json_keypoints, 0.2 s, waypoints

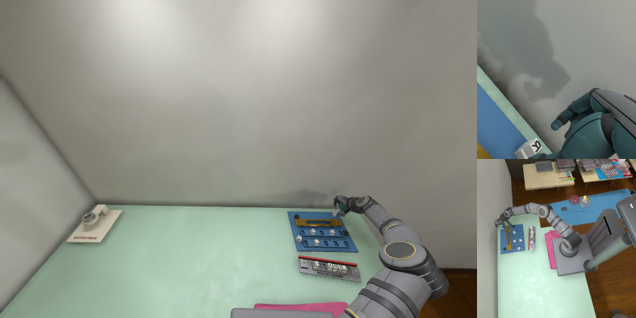R 597 -321 871, 12 -7 -99, 99 5 12, 21, tips 13 16 104, 13 63 106, 5 36 62. Base. Camera 28 161 1577, 81 3 -58, 3 -100 0
{"arm": {"points": [582.8, -313.1, 989.4, 576.8, -322.3, 868.2, 617.5, -320.2, 873.0], "thumb": [12.9, 15.8, 104.5], "index": [12.6, 62.8, 105.6], "middle": [4.9, 36.0, 61.9]}, "base": [0.0, 0.0, 0.000]}

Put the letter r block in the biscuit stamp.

{"arm": {"points": [601.3, -324.0, 979.9, 584.9, -324.2, 859.3, 625.4, -328.8, 860.7], "thumb": [12.9, 15.4, 104.4], "index": [12.5, 63.2, 105.5], "middle": [4.8, 36.1, 61.7]}, "base": [0.2, -0.1, 0.000]}
